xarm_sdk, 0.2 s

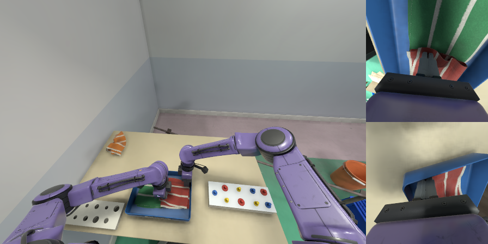R 379 -2 832, -29 1 -96, -96 4 29, 4. L 315 110 830, -14 -6 -99, 99 -3 -14, 3. Base. Head 3 44. Camera 132 4 1535, 72 4 -70, 5 -100 0
right.set_servo_cartesian([379.4, -1.9, 831.5, 163.1, -0.2, -92.2])
right.set_gripper_position(35)
left.set_servo_cartesian([314.8, 110.0, 830.3, -172.1, 3.8, 88.9])
left.set_gripper_position(28)
base.move(0.0, 0.0, 0.0)
head.move(3.1, 44.0)

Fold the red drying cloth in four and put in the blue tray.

right.set_servo_cartesian([379.3, -1.8, 831.5, 163.1, -0.2, -92.2])
right.set_gripper_position(47)
left.set_servo_cartesian([314.9, 110.1, 825.2, -172.1, 3.8, 88.9])
left.set_gripper_position(59)
